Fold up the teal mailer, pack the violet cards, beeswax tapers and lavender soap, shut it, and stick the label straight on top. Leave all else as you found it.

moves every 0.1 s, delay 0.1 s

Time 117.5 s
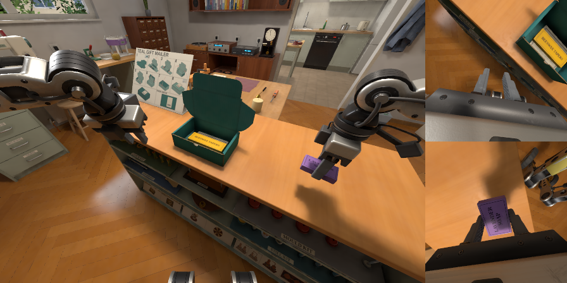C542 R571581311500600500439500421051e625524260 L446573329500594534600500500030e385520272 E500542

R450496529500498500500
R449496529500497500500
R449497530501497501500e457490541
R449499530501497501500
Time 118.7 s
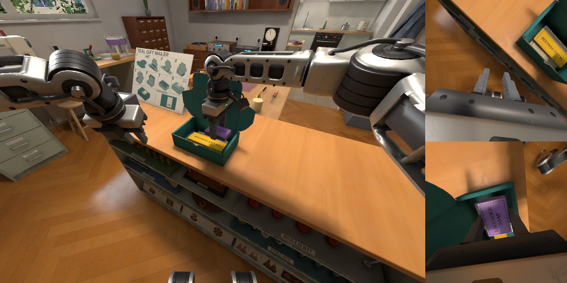C542 R503581349500600499449499414051e563521305 L446573329500594534600500500030e385520272 E500542

R472502519501499501500
R487501509
R498500504501499500500
hold
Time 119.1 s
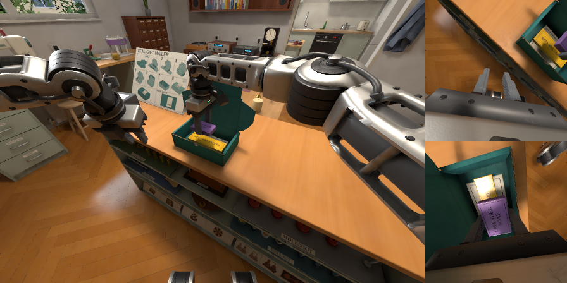C542 R493582356500600500450500413051e544525304 L446573329500594534600500500030e385520272 E500542

R501500501
hold
hold
R503508504
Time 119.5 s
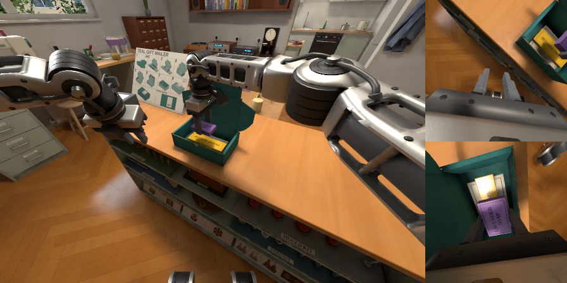C542 R493582356500600500451500413051e543525304 L446573329500594534600500500030e385520272 E500542

R506520509
R505528509
R503531504
R501526501
